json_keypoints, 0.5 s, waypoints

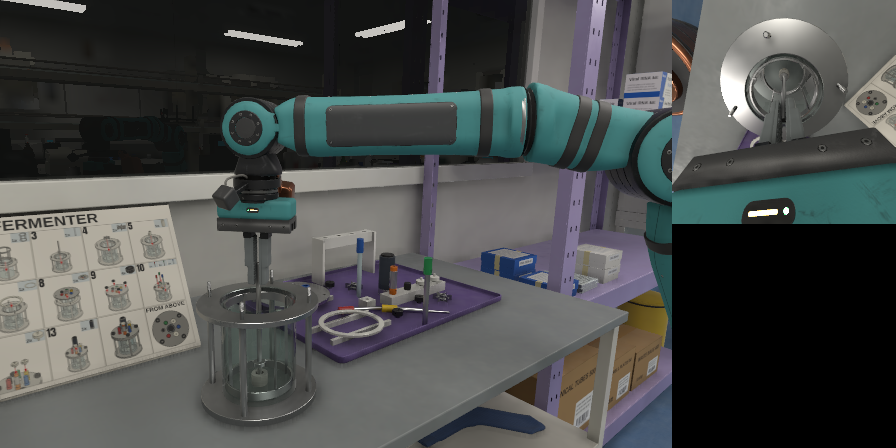R 626 509 999, 0 0 -100, 71 70 0, 7. Base. Camera 18 842 1212, 77 -61 -19, -62 -78 2
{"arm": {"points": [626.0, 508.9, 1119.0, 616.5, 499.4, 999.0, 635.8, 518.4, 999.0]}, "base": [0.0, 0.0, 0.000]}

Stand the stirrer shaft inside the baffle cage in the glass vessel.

{"arm": {"points": [626.1, 509.3, 1105.0, 619.0, 501.9, 985.0, 633.3, 515.9, 985.0]}, "base": [0.0, -0.6, 0.000]}
